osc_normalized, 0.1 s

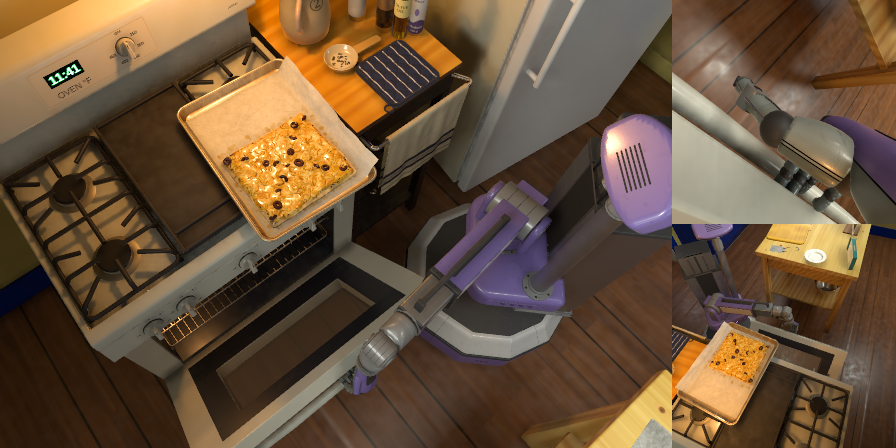R 475 475 590, 61 -25 -75, -43 70 -58, 0, tips 103 63 61, 20 40 113, 5 43 112, -13 61 121, -25 44 102. Camera 487 747 2111, 4 -42 -91, -99 -11 0

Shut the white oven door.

[0.051, -0.053, 0.088, 0.018, -0.013, 0.010, 1.00, 0.000, 0.000, 0.000, 0.000, 0.000, 0.000, 0.001, -0.016, -0.017, 0.000, 0.000, 0.000, 0.000, 0.000, 0.000]
